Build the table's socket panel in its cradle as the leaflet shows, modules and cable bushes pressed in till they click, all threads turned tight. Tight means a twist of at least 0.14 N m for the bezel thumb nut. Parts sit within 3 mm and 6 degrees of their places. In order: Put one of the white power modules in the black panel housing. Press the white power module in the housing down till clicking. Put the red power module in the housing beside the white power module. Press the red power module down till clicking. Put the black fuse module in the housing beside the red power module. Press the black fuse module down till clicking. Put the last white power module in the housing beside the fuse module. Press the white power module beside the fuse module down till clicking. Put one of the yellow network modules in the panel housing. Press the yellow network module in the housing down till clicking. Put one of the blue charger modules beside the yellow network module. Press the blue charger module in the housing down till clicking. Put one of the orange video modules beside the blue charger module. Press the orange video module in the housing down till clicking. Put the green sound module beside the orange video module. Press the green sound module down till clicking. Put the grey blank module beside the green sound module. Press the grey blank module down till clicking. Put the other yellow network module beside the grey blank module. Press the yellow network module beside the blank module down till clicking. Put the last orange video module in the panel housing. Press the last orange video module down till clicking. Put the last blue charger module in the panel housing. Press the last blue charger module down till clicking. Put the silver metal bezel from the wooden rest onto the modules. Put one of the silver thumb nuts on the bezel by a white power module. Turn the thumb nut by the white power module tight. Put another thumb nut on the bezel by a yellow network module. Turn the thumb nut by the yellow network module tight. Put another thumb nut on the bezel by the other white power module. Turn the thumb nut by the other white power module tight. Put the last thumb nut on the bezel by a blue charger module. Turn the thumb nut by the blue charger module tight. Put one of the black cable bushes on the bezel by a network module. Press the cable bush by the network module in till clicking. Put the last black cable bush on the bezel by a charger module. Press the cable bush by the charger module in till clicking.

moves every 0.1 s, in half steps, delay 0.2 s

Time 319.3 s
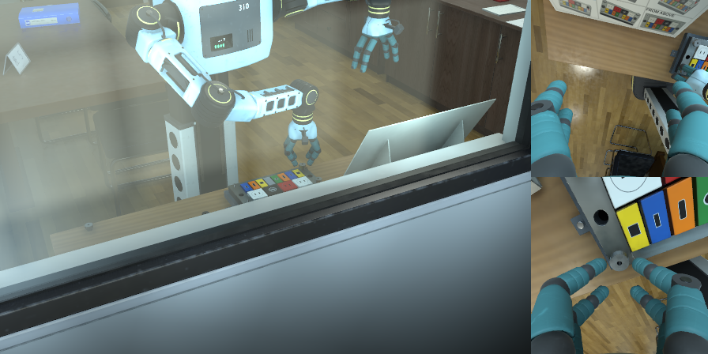C531 R520722662498600508403500476027t518478631i519522631m481521631r481479631e463652610 L576655683500600500419500442112t519566631i519434631m481434631r481566631e568617757

R485500486502368501500
R488498483502368501500
R492498481500368500500
R495498481500368500500
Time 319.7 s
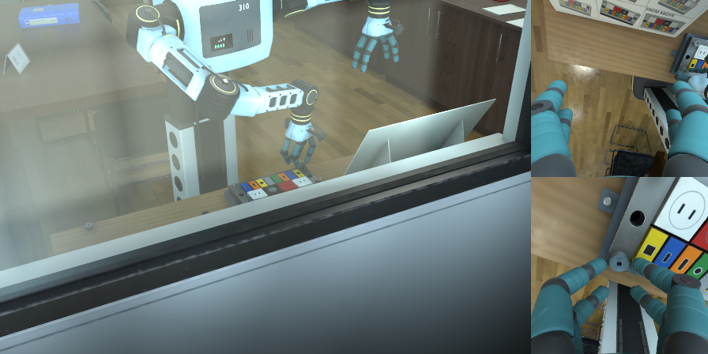C531 R517722660492600504451500413027t518478631i519522631m481521631r481479631e466646609 L576655683500600500419500442112t519566631i519434631m481434631r481566631e568617757

R499498482500368500500
R503498482500368500500
R506498482500368500500
R509498484500370500500e512480501
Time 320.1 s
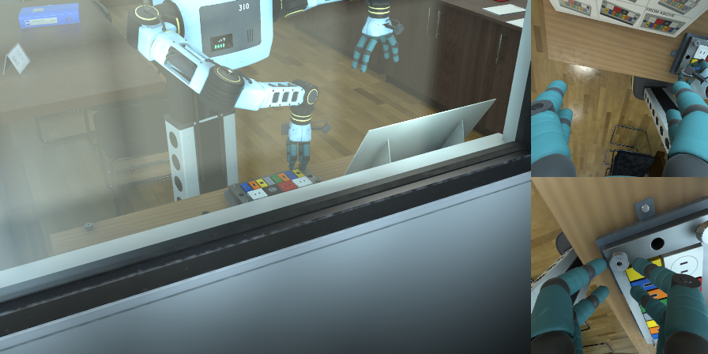C531 R517722656492600497530500405027t518478631i519522631m481521631r481479631e468641609 L576655683500600500419500442112t519566631i519434631m481434631r481566631e568617757

R513498487500370500500
R514498491500368500500
R516498495500368500500
R518498499500368500500
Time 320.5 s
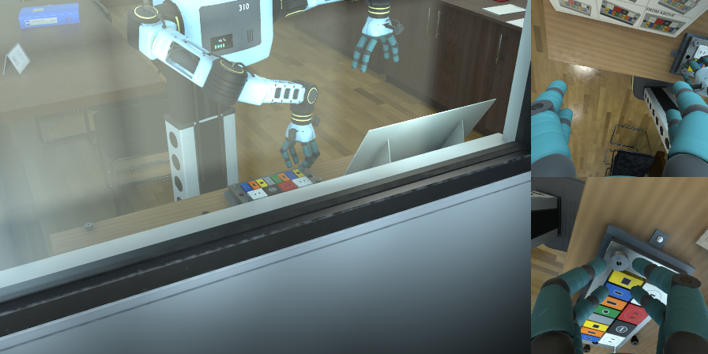C531 R519722653496600492590500455027t518478631i519522631m481521631r481479631e470637609 L576655683500600500419500442112t519566631i519434631m481434631r481566631e569618757

R518502503500368500500
R515504507500374500500
R509502504500412500500
R503500502500454500500
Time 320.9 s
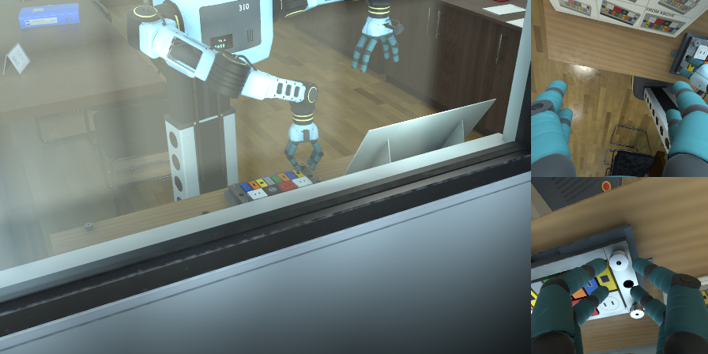C531 R523722653503600492594500535027t518478631i519522631m481521631r481479631e472633609 L576655683500600500419500442112t519566631i519434631m481434631r481566631e569618757

hold
hold
hold
R497500500t500505500i500495500m500496500r500504500
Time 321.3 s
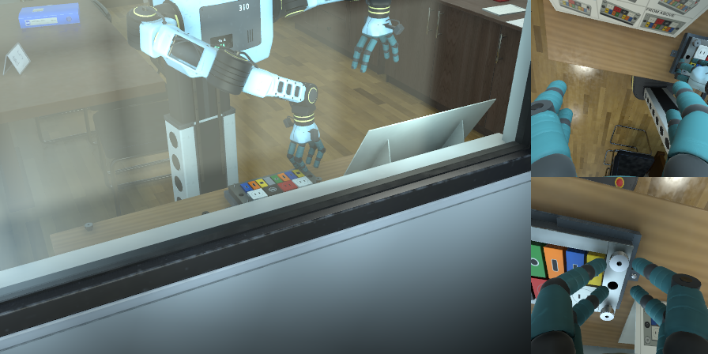C531 R524723653505600493579500561027t518478631i519522631m481521631r481479631e473632610 L576655683500600500419500442112t519566631i519434631m481434631r481566631e569618757

R497502500
R497502500500504500500t500505500i500495500r500504500
R496500499500510500500t500505500i500495500m500496500r500504500
R494500501500518500500t500501500i500501500r500504500
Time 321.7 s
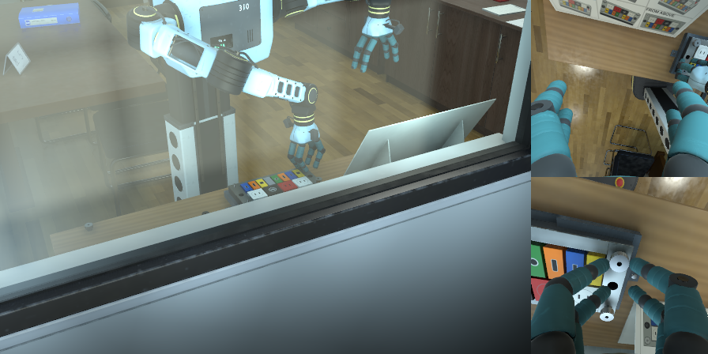C531 R524723653505600493580500560019t518483631i519518631m481517631r481482631e473632610 L576655683500600500419500442112t519566631i519434631m481434631r481566631e569618757

R493500500500532500500i500501500m500496501r500504501
R488500499500566500500t500504498i500494498m500497499r500503499
R482498497500600500500t500511496i500485495m500490496r500511495
R480498497498622499500t500516494i500477491m500483492r500518491
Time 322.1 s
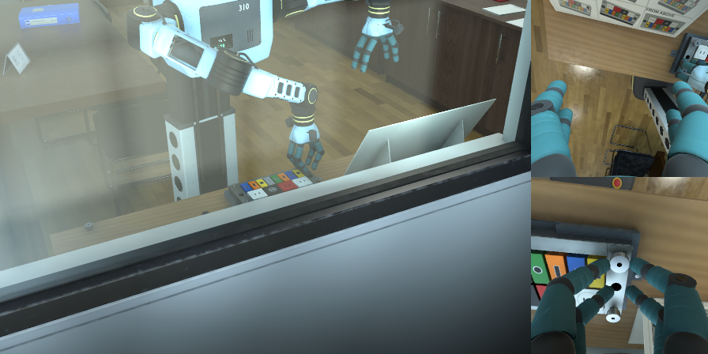C531 R523723653503600492590500543018t518483631i519518631m481514631r481487631e472633610 L576655683500600500419500442112t519566631i519434631m481434631r481566631e569618757

R478498499498630499500t500516493i500477489m500483491r500517491e487528497
R479498504498634499500
R480498507500634500500i500477489m500488494r500511494
R481498511500634500500
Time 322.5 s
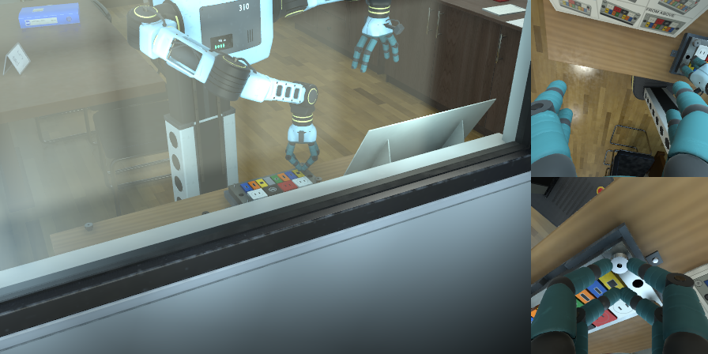C531 R520723653497600491595500468014t518485630i519515631m481506627r481495627e470637609 L576655683500600500419500442112t519566631i519434631m481434631r481566631e568617757

R483498515500632500500
R487498517500632500500
R491498518500634500500
R493498520500634500500
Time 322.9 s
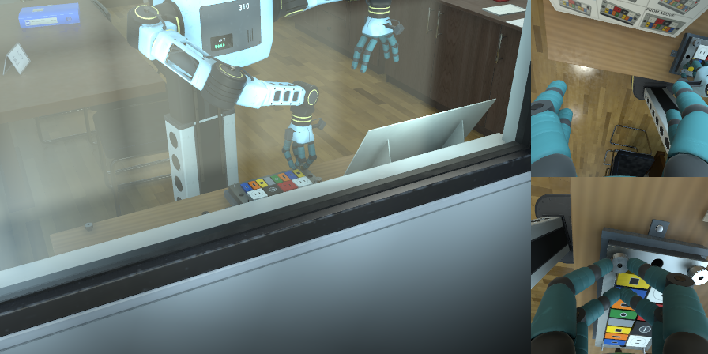C531 R517723656491600497531500405013t518486630i519516631m481506627r481495627e468642609 L576655683500600500419500442112t519566631i519434631m481434631r481566631e568617757

R497498520498634499500
R501498518498632499500
R505498519500632500500
R509498514500632500500e482534507
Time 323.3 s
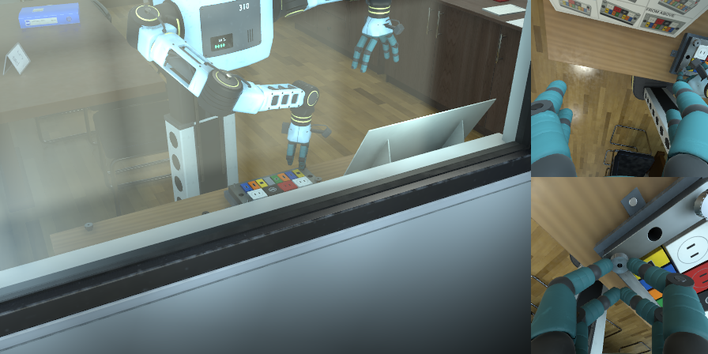C531 R517723659491600503461499408013t518486630i519515631m481506627r481495627e466647609 L576655683500600500419500442112t519566631i519434631m481434631r481566631e568617757

R512498514500634500500e481534508
R514498511498634499500e480534510
R515498507498634499500
R516498502498632499500
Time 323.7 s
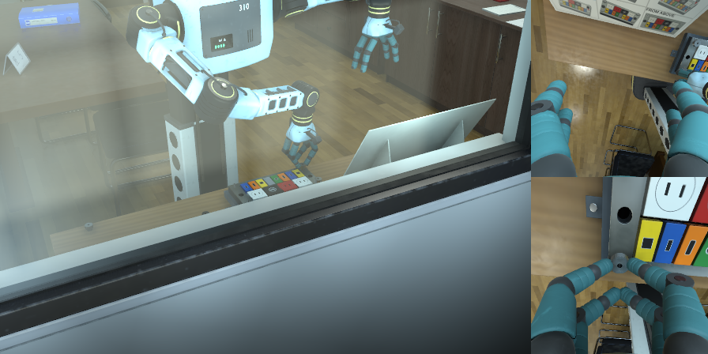C531 R520723661496600508406499466013t518486630i519515631m481506627r481495627e462652611 L576655683500600500419500442112t519566631i519434631m481434631r481566631e568617757

R516498499498632499500
R516498495498632499500
R514498491498634499500
R511498489500634497500
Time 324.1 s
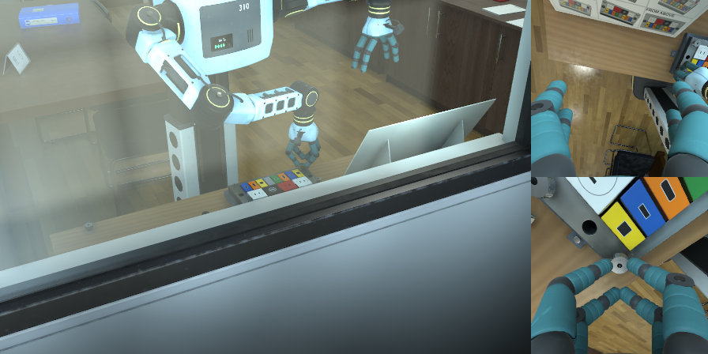C531 R523723661503600508411499545013t518486630i519515631m481506627r481495627e459657613 L576655683500600500419500442112t519566631i519434631m481434631r481566631e568617757

R510498487500626497500
R504498491498588499500
R501498496500544500500
R500498500500514500500
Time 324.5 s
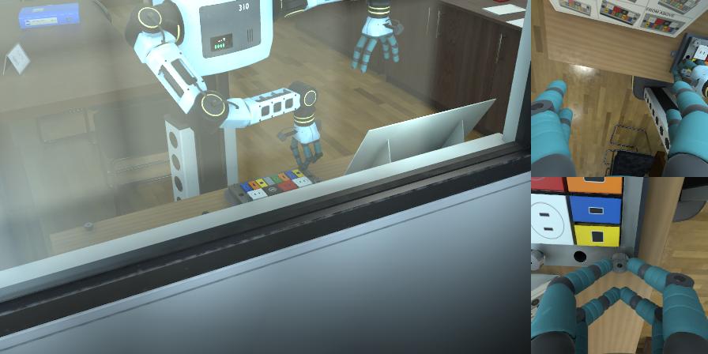C531 R525723659508600503465500594013t518486630i519515631m481506627r481495627e456662616 L576655683500600500419500442112t519566631i519434631m481434631r481566631e568617757

R499498502
hold
Rt501511496i500482493m500491496r500508496
R499496502t500504499i500494498m500497499r500503499
Rt500499500i500501500m500501500r500499500
R498494503500492500500t500497500i500503500m500503500r500497500
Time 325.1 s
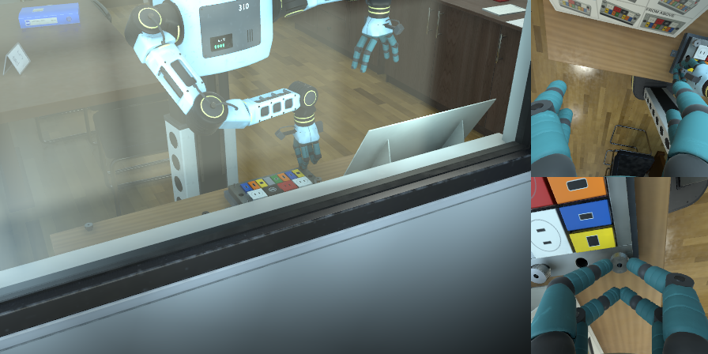C531 R525723658508600503470500596014t518485631i519516631m481506628r481495627e456662616 L576655683500600500419500442112t519566631i519434631m481434631r481566631e568617757

R495496504500480500500t500495500i500505500m500505500r500495500
R492496507500452500500t500495500i500505500m500509502r500490502
R491498508500424500500i500503500m500510503r500489503
R490498510500404500500t501499500m500509502r500490503
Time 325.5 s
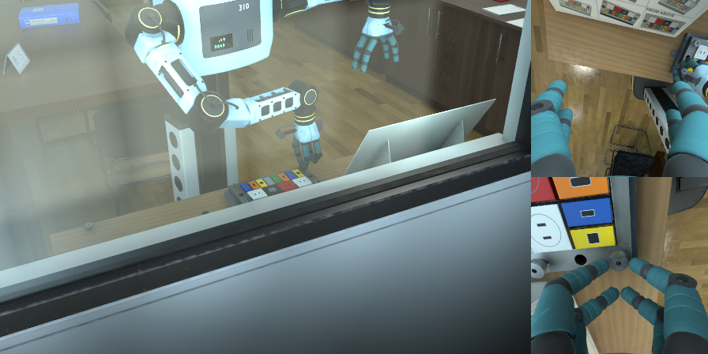C531 R525723659508600504453500589025t518479631i519521631m481513629r481488628e457662615 L576655683500600500419500442112t519566631i519434631m481434631r481566631e568617757

R487498510500396500500
R483500509500386500500m500504501r500496501
R481502508501384498500
R486506505500414500500
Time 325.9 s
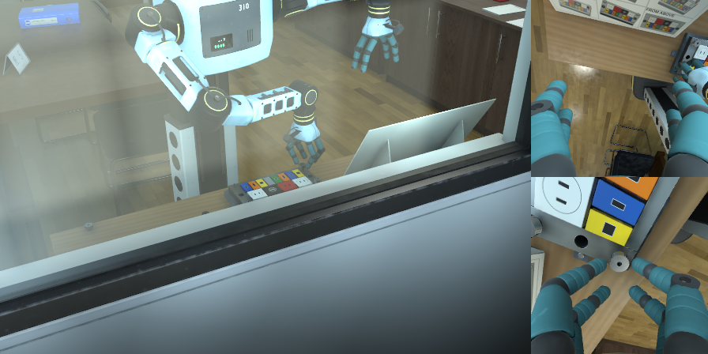C531 R523723661504600507413500550026t519479631i519521631m481520630r481480631e459657612 L576655683500600500419500442112t519566631i519434631m481434631r481566631e569617757

R492508501
R494506501500486500500
hold
hold
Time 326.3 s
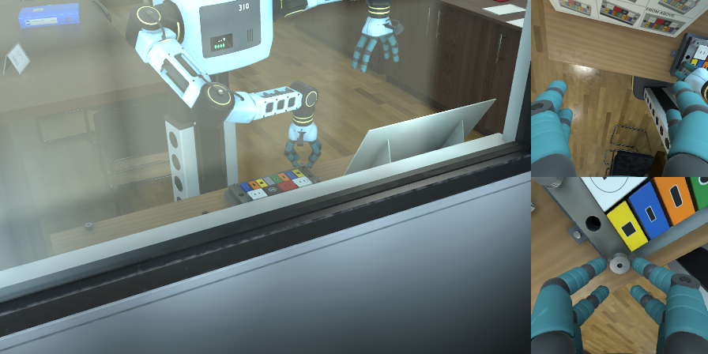C531 R522724662501600508401500514026t519479631i519521631m481521631r481479631e461655612 L576655683500600500419500442112t519566631i519434631m481434631r481566631e568617757

hold
Rt500505500i500495500m500495500r500504500
hold
Rt500505500i500495500m500495500r500504500
Rt499500500i500495500m500495500r500504500
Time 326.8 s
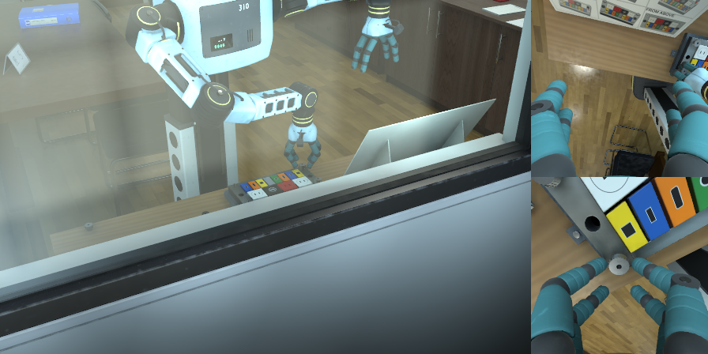C531 R522724662501600509401500514022t519481631i519519631m481519631r481481631e461655611 L576655683500600500419500442112t519566631i519434631m481434631r481566631e568617757

Ri500499500m500495500r500504500
Rm500495500r500504500
Ri500500499m500495500r500504500
Rt501500500m500495500r500504500
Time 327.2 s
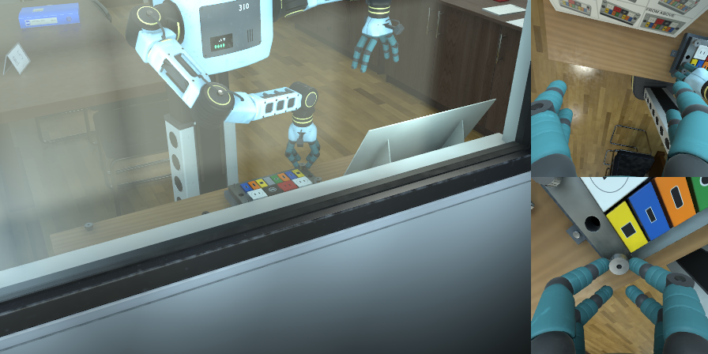C531 R521724662501600509401500514019t518482631i519517632m481513631r481485631e461655611 L576655683500600500419500442112t519566631i519434631m481434631r481566631e568617757

Rm500495500r500504500
Rm500495500r500504500
Rm500495500r500504500
Rm500497500r500504500
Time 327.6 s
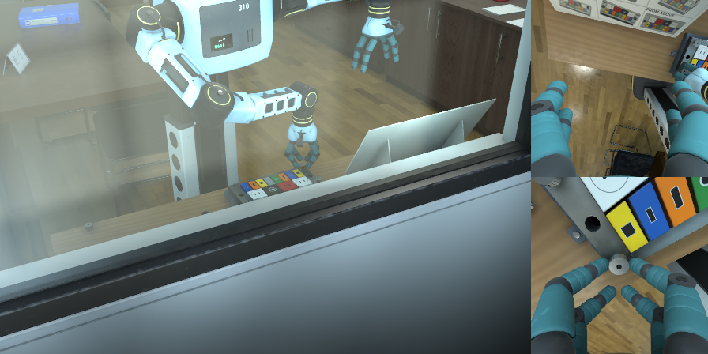C531 R522724662501600509401500514020t519482631i519518631m481508631r481490631e461655612 L576655683500600500419500442112t519566631i519434631m481434631r481566631e568617757

Rt500505499i500493498m500493497r500506498
Rt500516494i500477490m500478487r500521488
Rt500525487i500464478m500466473r500533475
Rt500527485i500461474m500464469r500537471
R500500500500506500500t499527485i500461473m500463469
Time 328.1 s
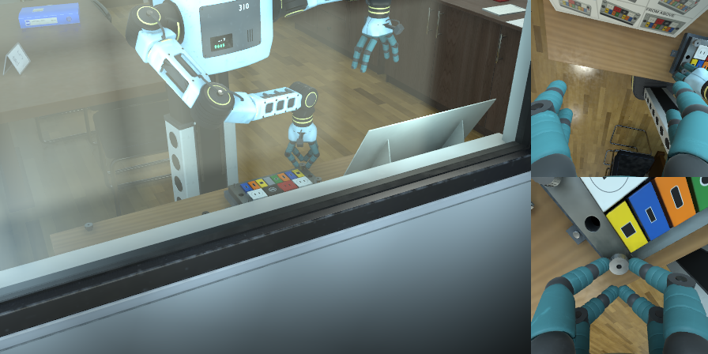C531 R522724662501600509401500514014t519485630i519515630m481504630r481494630e461655612 L576655683500600500419500442112t519566631i519434631m481434631r481566631e568617757

R503500500500530500500t499526486m500464470
R507500498500560500500
R508500496500580500500t500525486
R509500494500584500500e486524512
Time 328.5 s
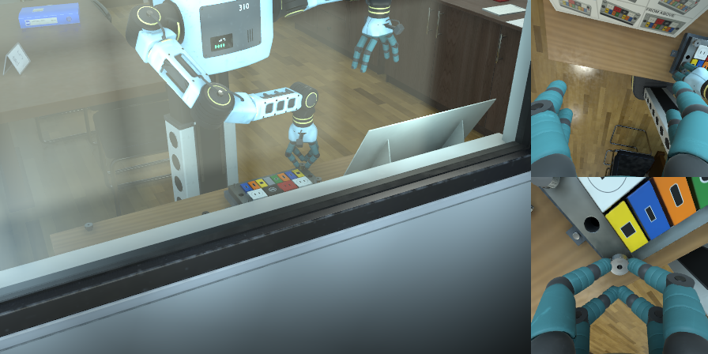C531 R522724662502600508403500524013t518486630i519515630m481503630r481494630e460656612 L576655683500600500419500442112t519566631i519434631m481434631r481566631e568617757

R505500496500560500500
hold
hold
hold
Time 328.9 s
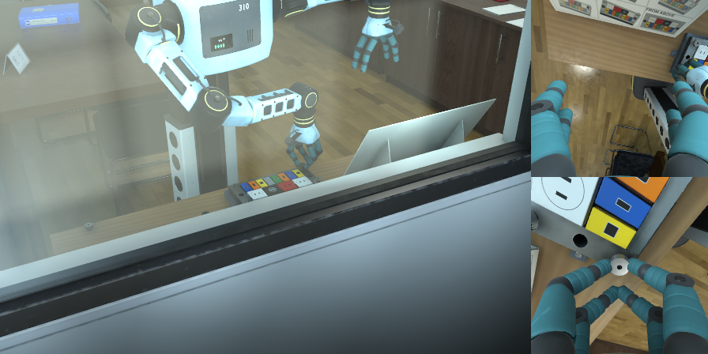C531 R524724661505600507422499563012t518486630i519515630m481503630r481494630e458659614 L576655683500600500419500442112t519566631i519434631m481434631r481566631e568618757

hold
R501498496500538497500
R503498492500570497500
R503500492500564500500
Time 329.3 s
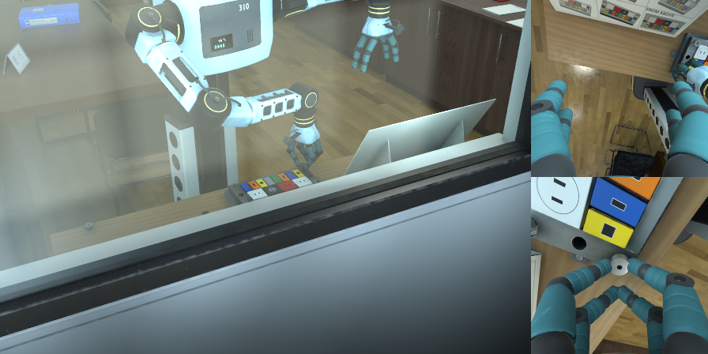C531 R524724661505600507427499568012t518486630i519515630m481503630r481494630e458660614 L576655683500600500419500442112t519566631i519434631m481434631r481566631e569618757

R501500496500536500500
hold
hold
hold
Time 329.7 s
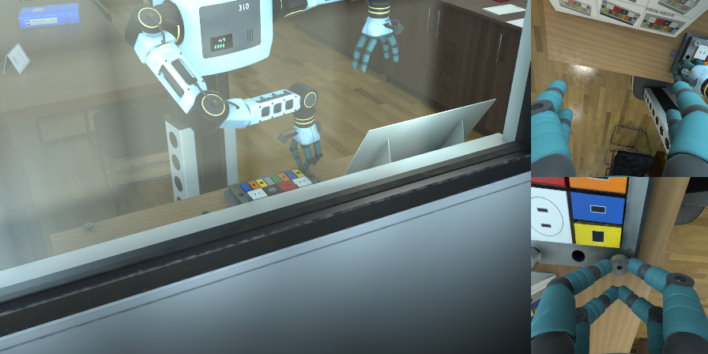C531 R525724659507600505449500586012t518486629i519515630m481503630r481494630e457661615 L576655683500600500419500442112t519566631i519434631m481434631r481566631e569618757

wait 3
R497500500t501525487i499461473
Ri499461473
Ri498461473
Ri498461473
Ri498461473
Ri498461473
R498500499500518500500i498461473
R500500493500546500500i498461473
R500500493500556500500i498461473
R499500494498540499500i498461473
